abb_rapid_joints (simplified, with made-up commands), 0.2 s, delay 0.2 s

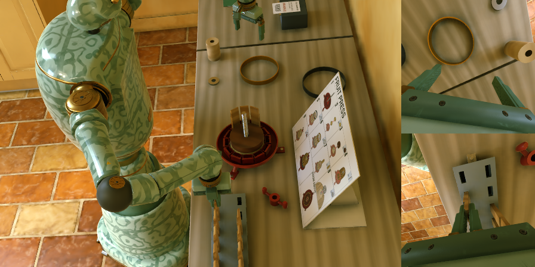R joints 94 70 -109 115 -124 85 -71, 396 -350 109, 0 0 -100, 100 5 0, 7. L joints 109 60 -121 86 -106 84 -130, 495 421 152, 0 0 -100, -79 62 0, 110. Torso joints 366. Base. Camera 602 -1290 1489, -15 66 -74, 99 7 -13
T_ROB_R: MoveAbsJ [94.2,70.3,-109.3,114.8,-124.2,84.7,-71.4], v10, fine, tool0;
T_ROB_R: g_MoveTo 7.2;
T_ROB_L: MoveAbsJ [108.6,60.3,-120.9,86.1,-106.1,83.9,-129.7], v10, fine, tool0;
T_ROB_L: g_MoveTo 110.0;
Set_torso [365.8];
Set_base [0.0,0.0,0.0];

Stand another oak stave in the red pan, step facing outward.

T_ROB_R: MoveAbsJ [98.6,71.7,-107.5,117.0,-123.1,91.1,-73.2], v200, fine, tool0;
T_ROB_R: g_MoveTo 0.1;
